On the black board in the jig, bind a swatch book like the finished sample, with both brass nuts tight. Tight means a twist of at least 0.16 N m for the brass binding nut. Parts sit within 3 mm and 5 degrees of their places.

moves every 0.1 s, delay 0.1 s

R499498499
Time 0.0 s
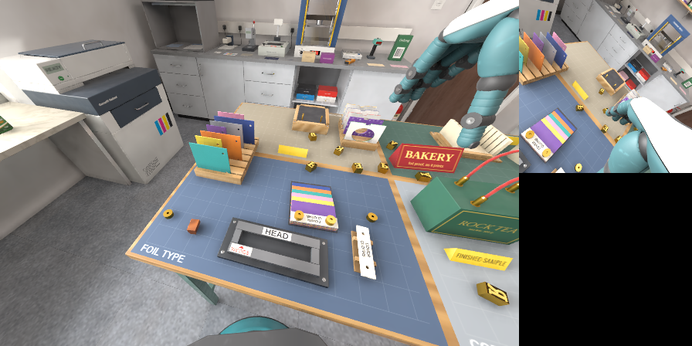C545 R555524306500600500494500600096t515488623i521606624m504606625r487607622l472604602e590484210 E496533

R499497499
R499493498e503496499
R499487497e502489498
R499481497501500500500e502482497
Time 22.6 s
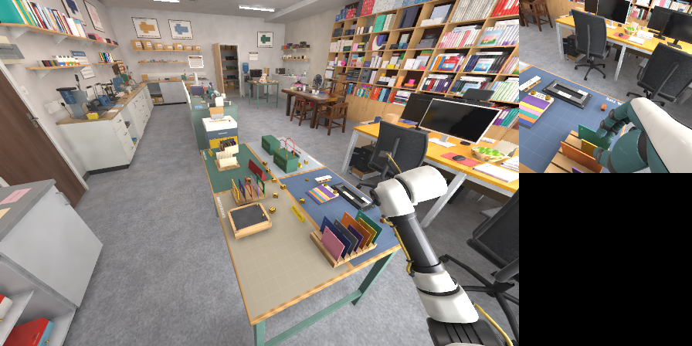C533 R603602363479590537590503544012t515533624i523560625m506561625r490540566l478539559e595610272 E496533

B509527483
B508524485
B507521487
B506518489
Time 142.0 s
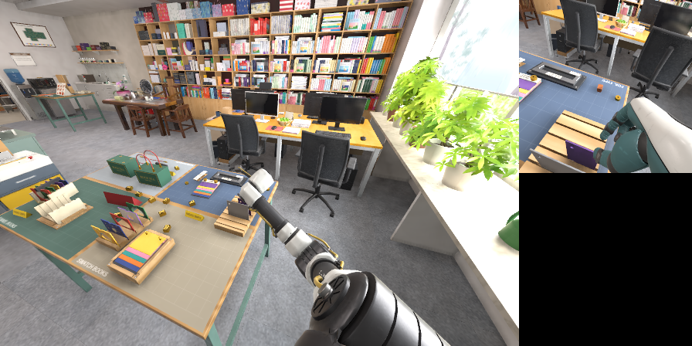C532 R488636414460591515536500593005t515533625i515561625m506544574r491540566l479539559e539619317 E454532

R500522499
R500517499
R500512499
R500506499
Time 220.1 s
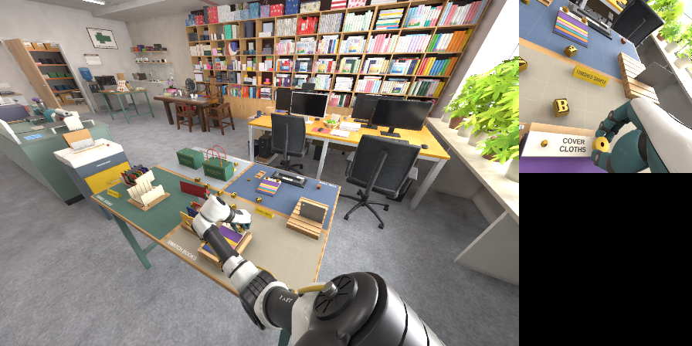C532 R479656382500600500581500558015t517529625i524558626m507561625r490543556l478542551e501626301 E454532

R500498498500461500500t500498500i500501500m500502500
R500498498500450500500t499496500i500503500m500504500
R500499498500443500500t499494499i500508499m500507499r500500501l500500501
R500499499500441500500t498492499i500512498m500509500r500500503l501499504
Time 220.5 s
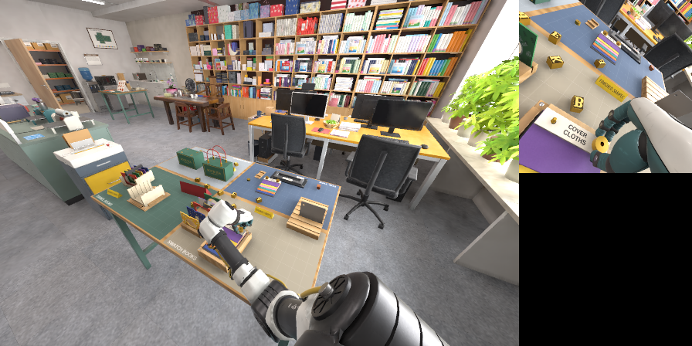C532 R479656382500600500546500589020t518527625i524562626m507563625r490543556l478542551e512631296 E454532

R500499499500440500500t498497500i499511499r500499504l500499503
R500498498501440500500i499504500m500503501r500498506l501498505
R500498498500441501500r500499504l500500503
R499498498500443501500r500501503l500500503
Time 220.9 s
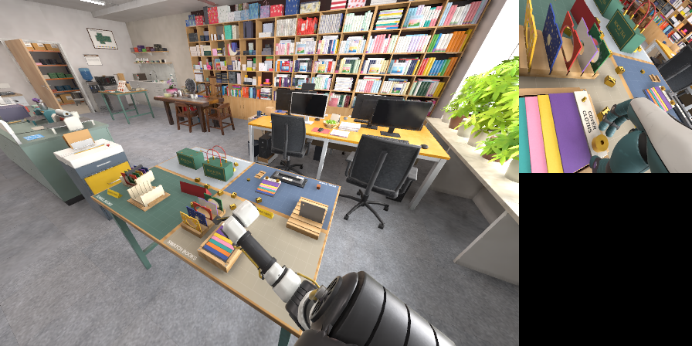C532 R479657382501600500456500590036t515522625i523573625m507571625r490541562l478540556e540629302 E454532

R499498499500446501500i500499500r500500502l500500502
R499498499500447501500r500500502
R500498500499448501500
R500498500499449500500r500500501l501500501
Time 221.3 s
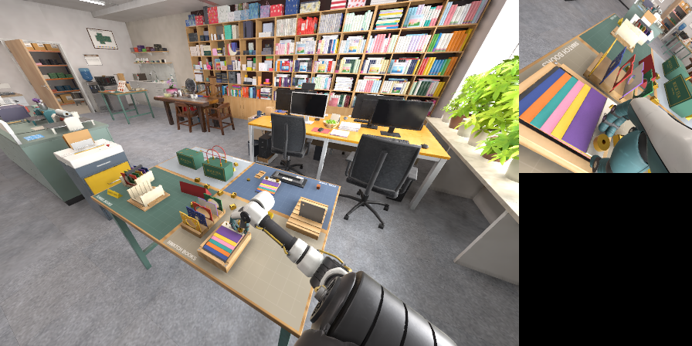C532 R479657382501600501406501535035t515522625i523571625m507571626r490541564l478540558e549619314 E454532

R499498499499449500500r500499501
R499498499499446500500
R499498499500447501500r500499501l500499501
R499497498500453501500
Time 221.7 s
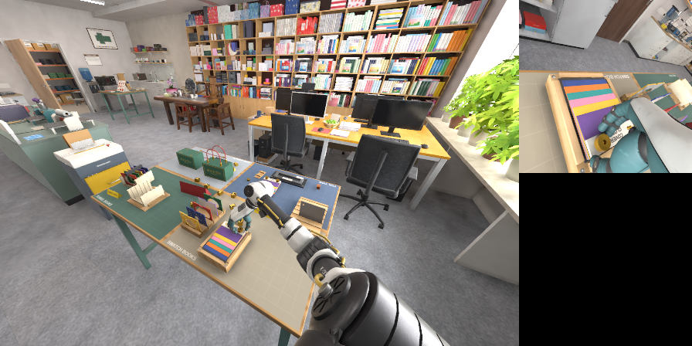C532 R479657382501600500404501473035t515522625i523571625m507571626r490540565l479540559e538614322 E454532

R499497498500464500500
R500497498500480499500
hold
hold
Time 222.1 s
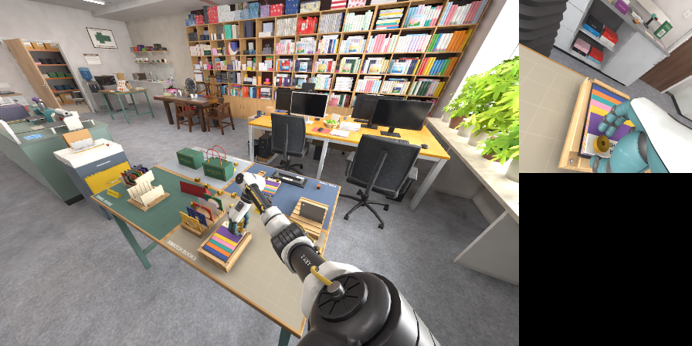C532 R479657382500600500430500429034t515522625i523571625m507571626r490540566l478539560e522608328 E454532

hold
R500499498t500504499i500498500m499497499
Rt500507499i500496500m499494499
Rt500506500i500496500
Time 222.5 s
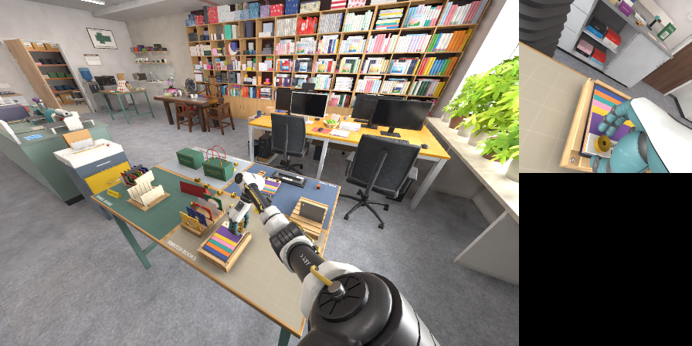C532 R479657382500600501430501429033t515523625i523571625m507570625r490540566l478539560e521608328 E454532

Ri500496500m500496500
Rt500503500i500496500m500496500
Rt500504500i500496500m500496500
Rt500505500i500495500m500496500
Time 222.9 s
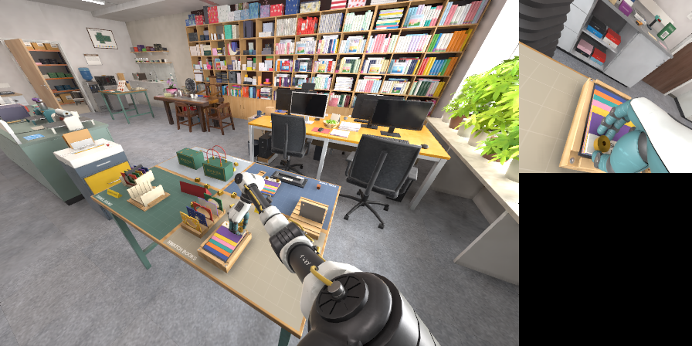C532 R479657382500600501430501429020t515529625i523565625m506564625r490540566l478539560e521608328 E454532

Rt500499500i500495500m500501500
Ri500495500
Rt500504499i500499500m500498500
Rt500509498i500498499m500496499r500500499l501500499
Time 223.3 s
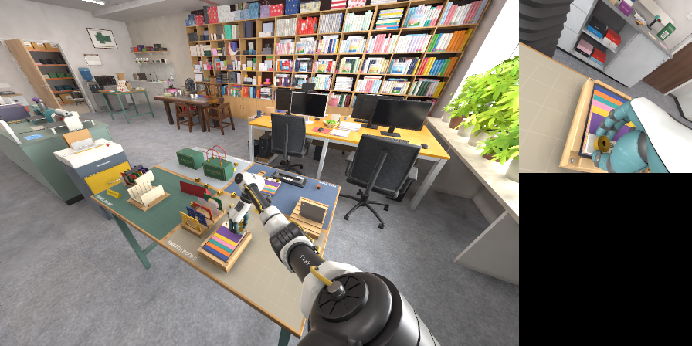C532 R479657382500600501430501429018t515529625i524561626m506564625r490540566l478539560e521608328 E454532

Rt500510498i499497499m500495499r500500497l501500497
Ri499497499
R500498498500510500500t500509497i499496498m500495498r500500497l501500497
R500498498500523500500t500509498r500500497l501500497
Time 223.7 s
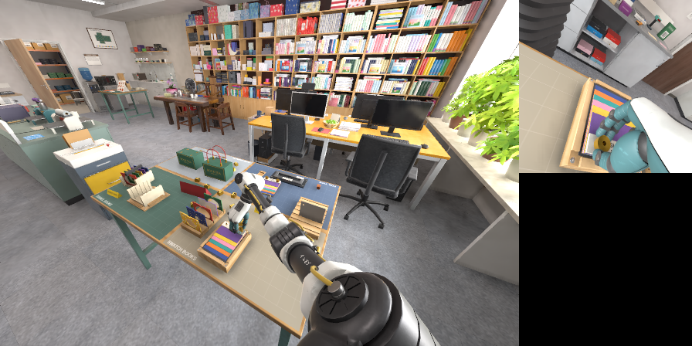C532 R479657382501600501427501432016t515531624i523560625m506563626r490540563l479539557e523609327 E454532

R500498498500537500500t501510498r500500497
R500498498500548501500r500500497l500500498
R500498498500552501500t502511497m500494498r500501497l500500498
R500498498500552501500t502512496i499495498m500493497l500501498
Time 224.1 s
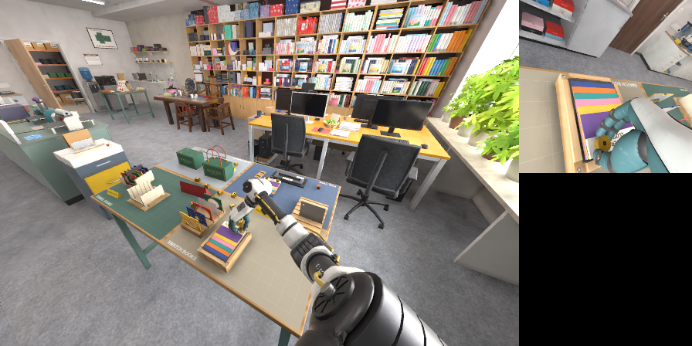C532 R479657382501600500401501486016t515531625i523561625m506563626r490540559l479539554e542615320 E454532

R499498498501551501500i499495499r500501498
R499498498501550500500l500501499
R499498499501551500500t502511497m499492497r499501499l500501499
R499498499500553500500
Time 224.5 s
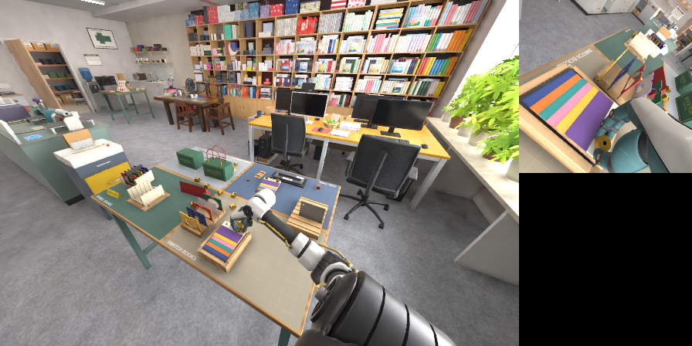C532 R479657382500600500411501545015t515532624i523561625m507564625r491541557l479540552e549620312 E454532

R499498499501554500500
R499498499501556499500r500501499l500501499
R500498499501557499500
R500498499500559499500
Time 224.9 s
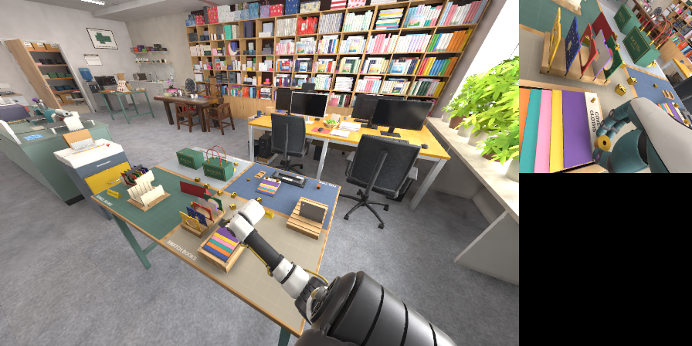C532 R478657382499600500476500597016t516532624i523561625m506564625r490542556l478542551e532632297 E454532

R500498499500559499500
R500498499500558499500
R500498499500557499500
R500498499500550499500
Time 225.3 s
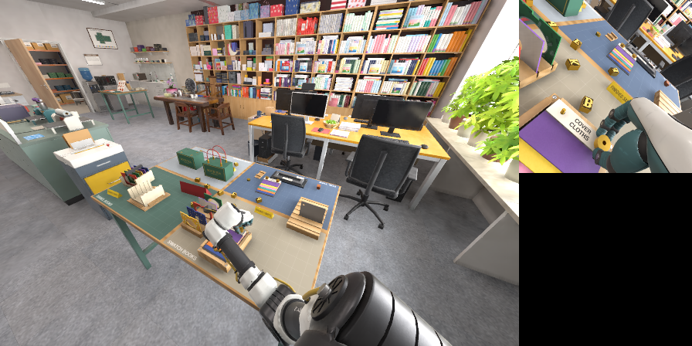C532 R479657382499600500554500584015t516532624i523561625m506563625r490542556l478542551e510630297 E454532

R500497498500540499500
R501497498500524499500
hold
hold
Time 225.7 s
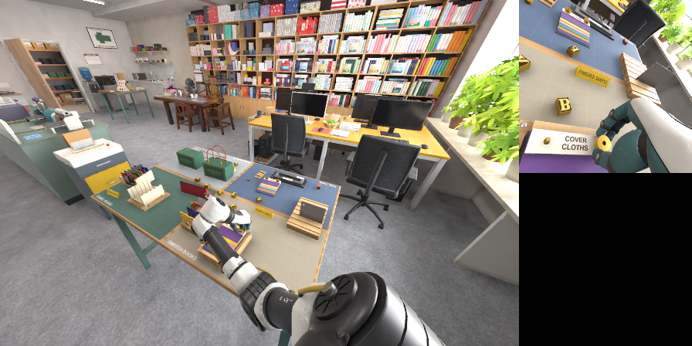C532 R479657382500600501581500558015t516531624i523561625m506563625r490542556l478542551e502626300 E454532

R500497498500500500500
Rt499512497r500501500
R500498498500495500500t499506498i500497499m500496498
R500498498500485500500t500501500i500499500m500499500r500499500
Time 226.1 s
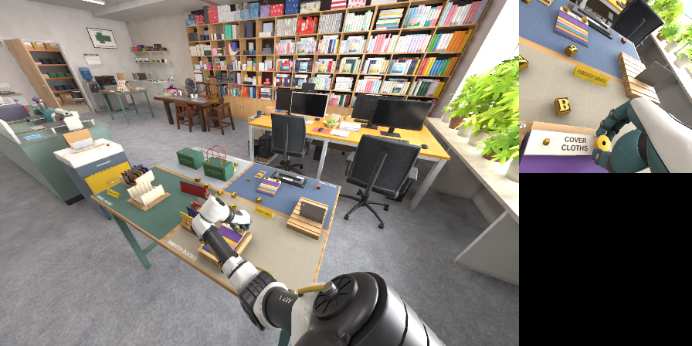C532 R479657382500600501581500558016t516531625i523561625m506563625r490542556l478542551e501626301 E454532

R501498498500471500500t500498500i500502500m500502500r500499500
R501498498500456500500t500496500i500504500m500504500
R501499498500446500500t499492500i500509500m500509500r500500502l500499501
R500498499500442500500t498492500i500509500m500506500r500500504l500499504
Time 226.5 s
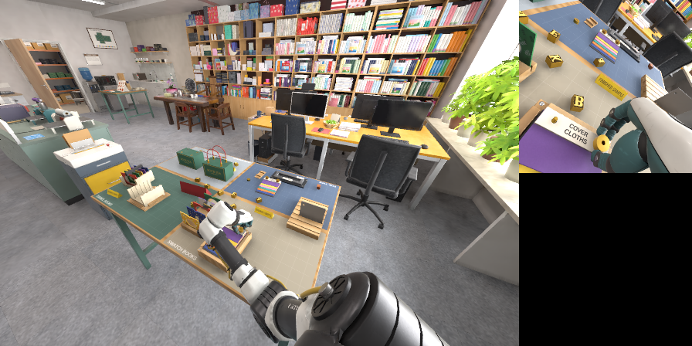C532 R479657382500600500547500588023t517528625i524565626m506566625r490542556l478542551e509630297 E454532

R499498500500441500500t499496500i500505500r500499503l500499503
R499498499500441500500r500499506l501499505
R499498498500441501500l500500503
R499498498500442501500r500500504l500500503
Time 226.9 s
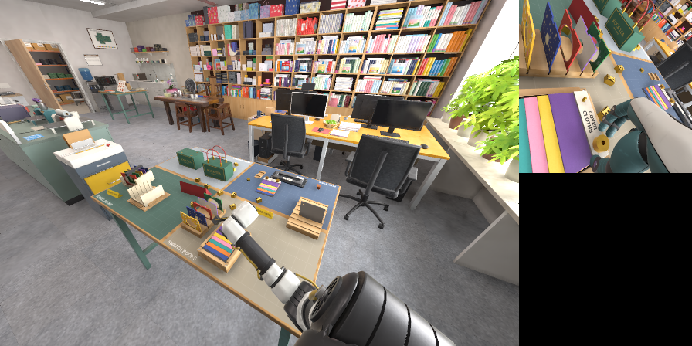C532 R479657382501600500468501595034t516522625i524571626m506571625r490540562l478540556e530632297 E454532

R499498498500443501500t499500500r500500502
R499498499500446501500r500500502l500500501
R500498499500448501500i500499500l501500501
R499499499499449501500
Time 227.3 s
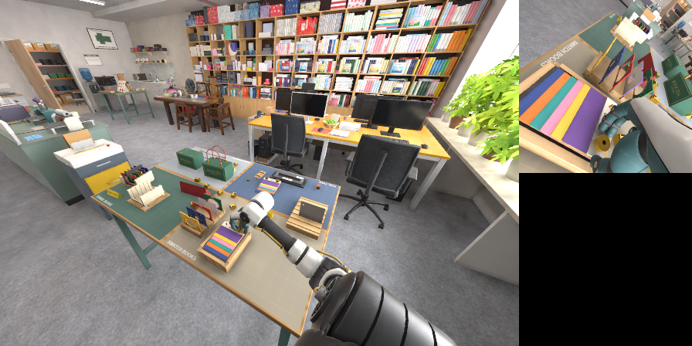C532 R479657382501600501411501545034t515522625i524571626m506571625r490540566l478540558e548623309 E454532

R499499499499449501500
R499499500499448500500l500499501
R500498500500446500500
R499498499500448500500
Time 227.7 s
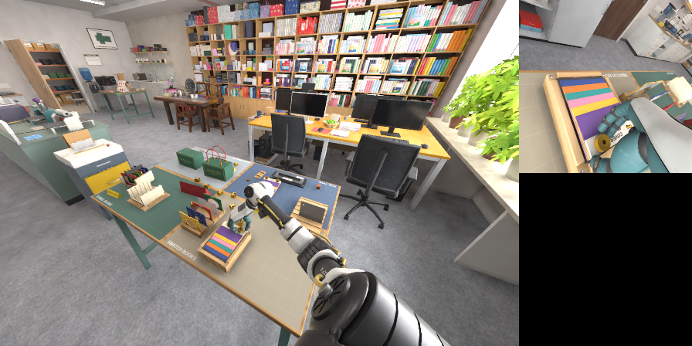C532 R479657382501600500403501475033t515522625i524570626m506570625r490540566l479539559e541615320 E454532

R499498498500456500500m501502501
R499498498500471500500
R500498498500486500500
hold
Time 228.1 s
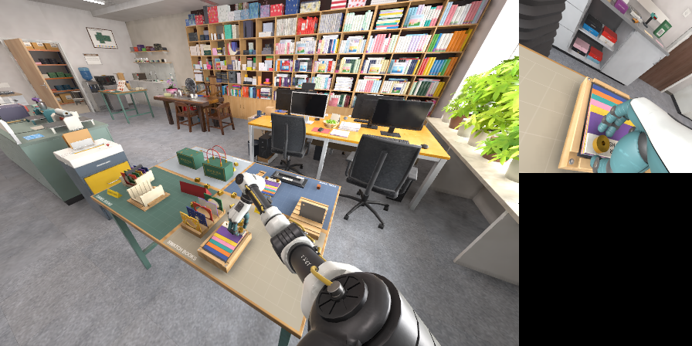C532 R479658382500600500429500430034t515522625i524570626m507571626r490540566l479539559e523609327 E454532

hold
Rm499499500
Rt500506500i500494500m499494500
hold
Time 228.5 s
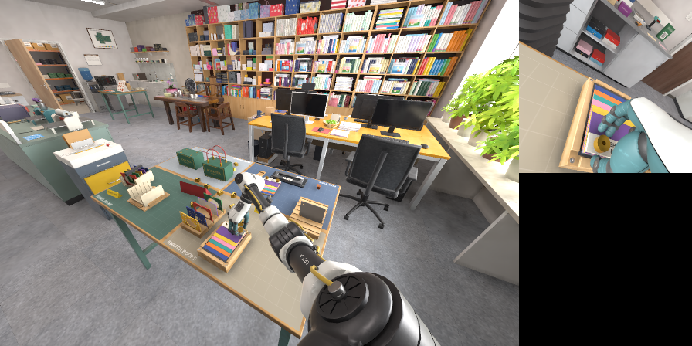C532 R479657382500600500430500429031t515523625i524569626m506570626r490540566l479539559e521608328 E454532

R500498498t500506500i500494500m500494500
Rt500506500i500494500m500494500
Rt500501500i500494500m500498500
Ri500494500m500499499
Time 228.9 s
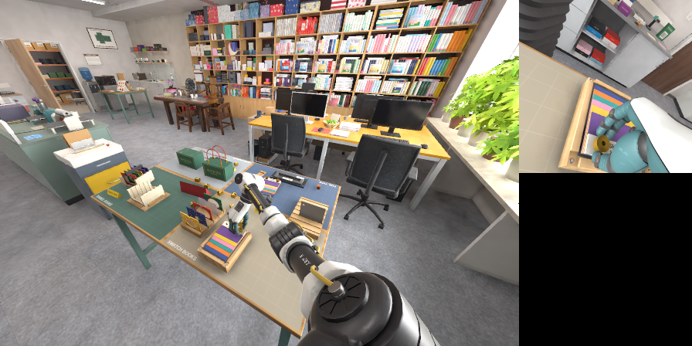C532 R479657382500600500430500429021t515528625i524562626m506565627r490540566l479539559e521608328 E454532

Rt500505499i500498499m500496498
Rt501510498i499497499m500494498r500500499l500500499
Rt501514496i499495498m500492497r500500497l501500497
Rt502515496i499494498m500491497
R500498499500503500500r500500497l501501497
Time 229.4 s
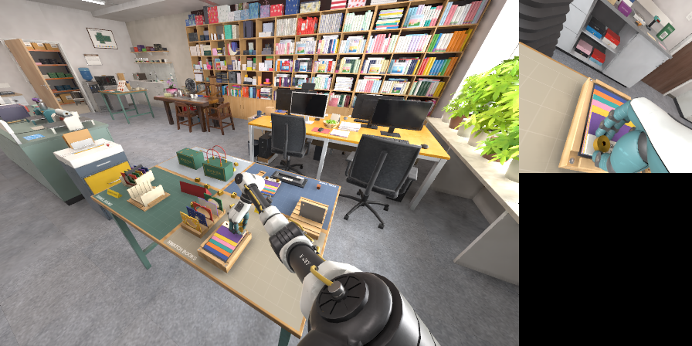C532 R479657382500600500430500429019t515529625i524560626m507565626r490540564l479539557e521608328 E454532

R500498499500515500500r500500497
R500498499500529499500r500500497l500500498
R501498498501542499500m499490496r500500497l500500498
R501498499501550500500
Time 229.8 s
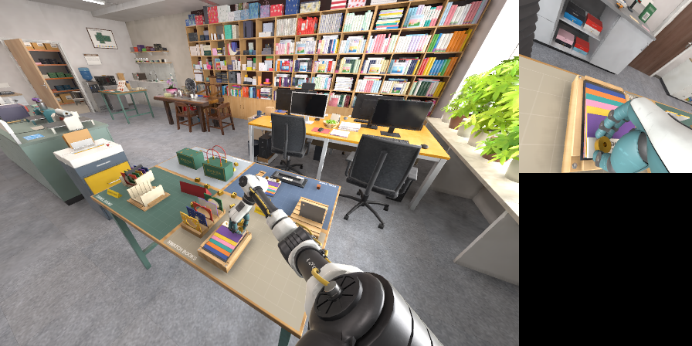C532 R479657382501600500413501450018t513530625i524558625m508567627r490540561l479540555e528611326 E454532

R500499500501553501500m498488496r500501497l500501498
R499499503501553501500
R499499505502552500500t501509497l500501498
R501499508502552499500r499501498
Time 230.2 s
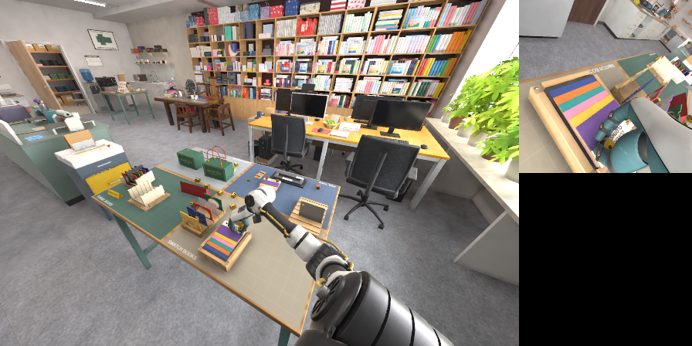C532 R478657381499600498402500518007t517540622i523555624m510568627r491541558l479541552e547617318 E454532

R503502508501553499500l500501499
R505505507501555498500m496490497r499501499
R507506507501557497500r500502499
R508508507500559497500t501502500r500501500
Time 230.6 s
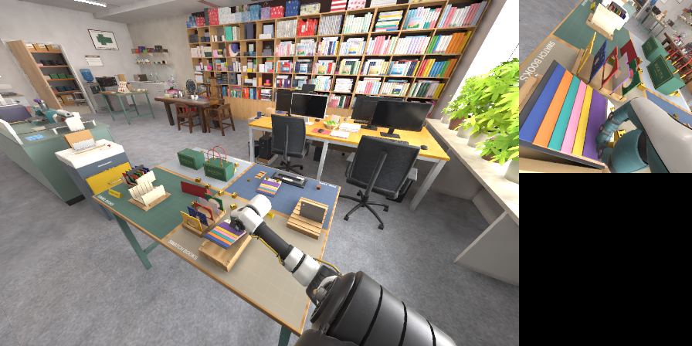C532 R477655382498600500438499578000t515541622i522551622m509561625r490542556l478542551e546626307 E454532

R506507504499560498500t501502500i500501501
R507506501499560497500
R508505498499560497500t502503499
R508504496499560497500m498486495
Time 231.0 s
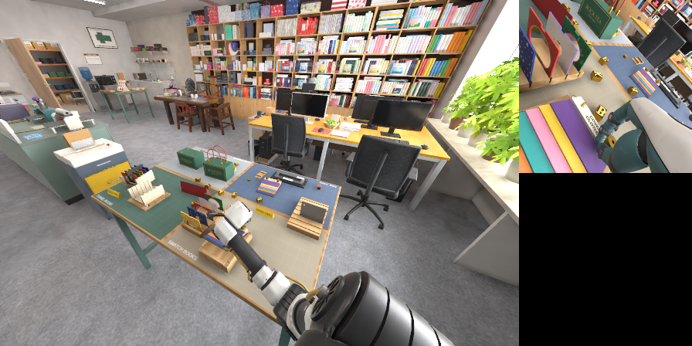C532 R479657383498600500523500597006t518539623i523552623m507567627r490543556l478542551e519632296 E454532

R506501495499557497500t496505498m499490497
R505500494499548497500t494506498i499498499m499492497
R504500495499535498500m499494499
R503501495499519498500t494508497m500494498
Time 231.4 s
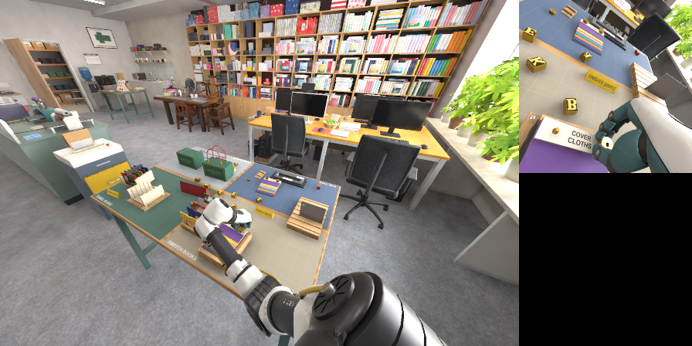C532 R479656383499600501575500566009t518536623i523555624m507565627r490543556l478542551e505628299 E454532

hold
hold
hold
Rt494508497i500497499m499494498
R502502495499497499500t496505499i500498500m499496499
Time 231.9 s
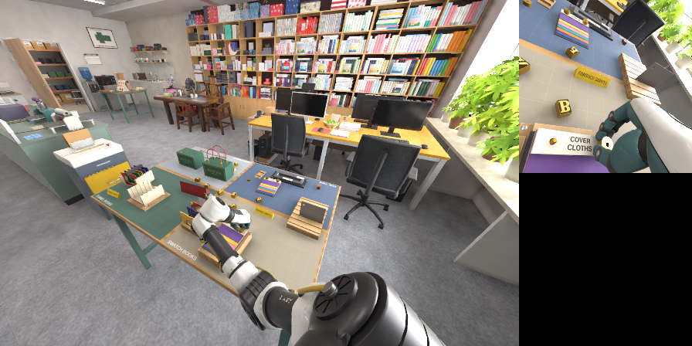C532 R479656383499600501581500558009t518536623i523555624m508565627r490543556l478542551e502626301 E454532

R502502495499487499500t499501500i500499500m500499500
R503502495499474499500t500498500i500502500m500502500
R503502496499458499500t499496500i500504500m500504500
R502501496499446499500t497492500i500510500m500508500r500499501l500499501
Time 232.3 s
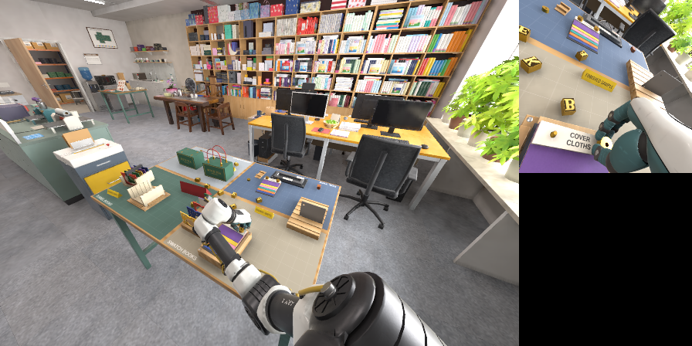C532 R479657382499600501565500576013t521534624i524558625m507565627r490543556l478542551e509630297 E454532

R502500497500441499500t494488500i500513500m500507499r500499504
R501498499500440499500t494489500i499513500m499503499l501498505
R500498499500441500500t497495500i500506500m499500499r500499507l500499503
R499498499500441500500i500501500m499499499r500499505l501498503
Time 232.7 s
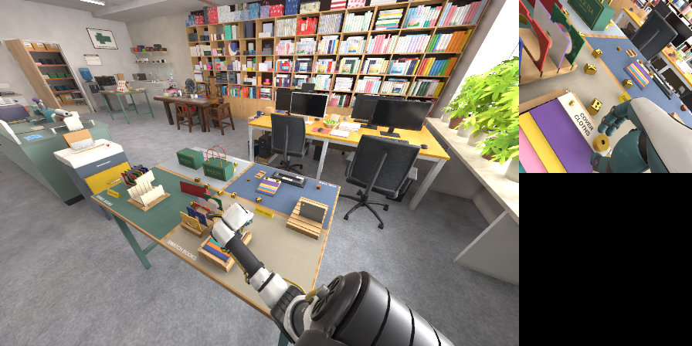C532 R479657383500600500500500600034t515523624i524571625m507573626r490542559l478540553e524633296 E454532

R498499498500442500500t501502500i500498500m500499499r500499505l501499504
R498498499500443500500r500500502
R499498499500445501500m500499500
R500499499500447501500l500500501
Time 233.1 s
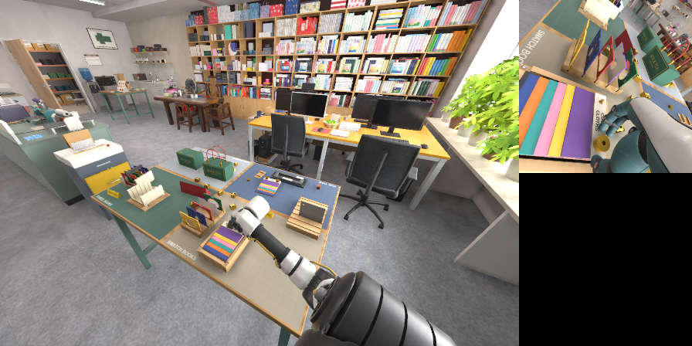C532 R478657382501600500429501570034t515523624i523571625m506572625r490540566l479539558e545626305 E454532

R500499499500448501500l500500501
R499498499500447500500
R499498499499447500500i501500500
R499499500499446500500r500500501
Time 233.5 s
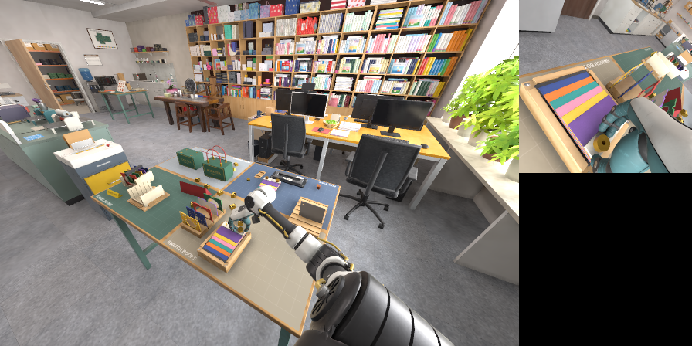C532 R479657382501600501400501504033t515523624i523571625m506570625r490541566l479539559e545617317 E454532

R499498499500448500500
R499498499500455500500
R499498498500469500500m500502500
R500498498500485500500m500502500
